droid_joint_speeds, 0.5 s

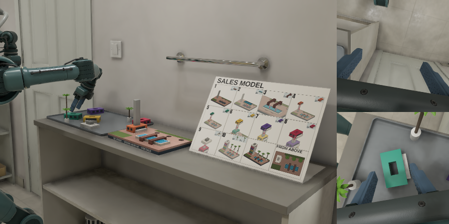R joints 96 24 -102 74 -52 74 -77, 496 -31 860, -25 43 -87, 86 50 0, 62. L joints -15 125 35 126 -54 82 -131, 324 262 985, 0 0 -100, 0 100 0, 110. Torso joints 271. Base. Camera -482 -1540 1216, 72 66 -21, 68 -74 2

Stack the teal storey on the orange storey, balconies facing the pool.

[-0.09, -0.01, -0.02, -0.01, -0.05, -0.07, -0.04, 0.44, 0.00, 0.00, 0.00, 0.00, 0.00, 0.00, 0.00, 0.00, 0.000, 0.000, 0.000, 0.000]
